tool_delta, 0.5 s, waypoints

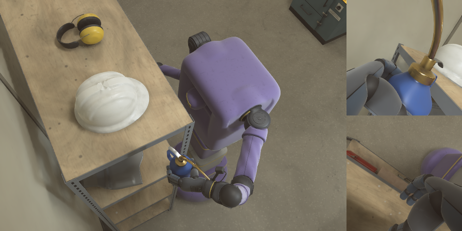R -119 1820 1169, -81 44 -39, 44 89 9, 49, tips 17 8 106, 26 73 106, 7 73 106. L 73 1019 328, -37 41 83, 91 0 41, 71, tips 17 9 104, 26 -77 107, 7 -77 107. Camera 2762, 5 89 46, 100 -5 0

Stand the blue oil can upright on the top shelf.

R494449474500500500501t500500500i500500499m500500499 L553501476500500500485t501467503i500532492m500520496
